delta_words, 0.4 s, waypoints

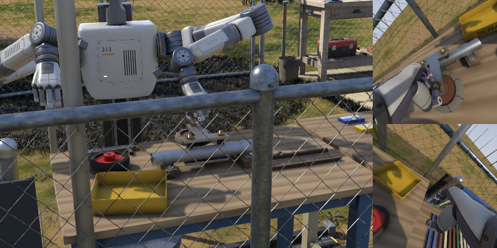R -377 430 1442, 0 100 0, 17 0 -99, 48, tips 15 15 124, 24 78 125, 6 79 125, -10 40 66, -21 39 60. L 15 550 1650, 0 100 1, -49 -1 87, 11, tips 17 -29 106, 17 -65 108, 7 -44 67, -10 -40 58, -21 -39 53. Base. Camera 651, -1 31 95, 100 2 0

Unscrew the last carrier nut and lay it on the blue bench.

R right 0 tipaway 0 open 1t500500500i500500500m500500500r500500500l501500500 L up 1 near 1 cw 45 open 1t500500500i500501500m500500507r500500505l500500505 B500500500
